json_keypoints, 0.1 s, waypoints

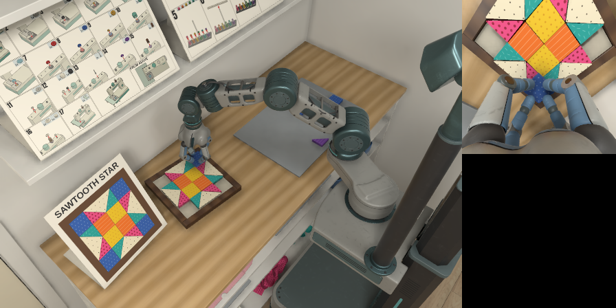R 639 188 73, -1 0 -100, 99 -11 -1, 29, tips 0 -24 158, 23 0 158, 0 24 158, -25 0 158. Base. Camera -102 852 1229, 43 -49 -76, -76 -65 -1
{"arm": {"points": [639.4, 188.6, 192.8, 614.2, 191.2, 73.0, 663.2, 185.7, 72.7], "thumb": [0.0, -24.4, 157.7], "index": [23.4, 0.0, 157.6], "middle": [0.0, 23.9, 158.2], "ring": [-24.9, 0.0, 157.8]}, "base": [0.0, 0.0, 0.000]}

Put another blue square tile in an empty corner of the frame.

{"arm": {"points": [665.1, 279.9, 191.4, 648.2, 281.8, 71.4, 682.4, 278.2, 71.5], "thumb": [0.0, -20.3, 156.3], "index": [17.2, 0.0, 154.9], "middle": [0.0, 16.9, 155.6], "ring": [-18.9, 0.0, 155.3]}}
